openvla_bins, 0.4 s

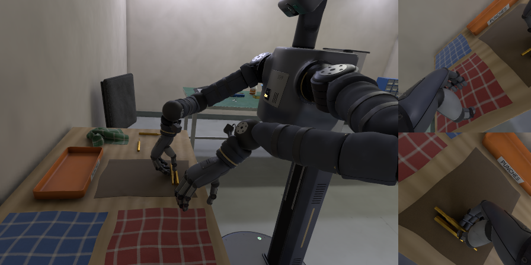R -106 139 882, 38 83 40, -89 45 -11, 8, tips 16 34 124, 21 58 125, 4 56 126, -12 53 122, -28 53 109. L -5 177 622, -9 93 36, 98 3 18, 52, tips 15 -14 124, 21 -81 125, 4 -81 125, -12 -81 122, -27 -83 109. Base. Camera 1279, 9 -93 -36

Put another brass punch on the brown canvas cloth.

128 131 129 128 128 128 0 127 126 129 128 129 128 128 128 128 128 128 128 128 128 128 128 128 128 128 128 128 137 128 128 128 128 128 128 128 128 128 128 128 128 128 128 128 128 128 128
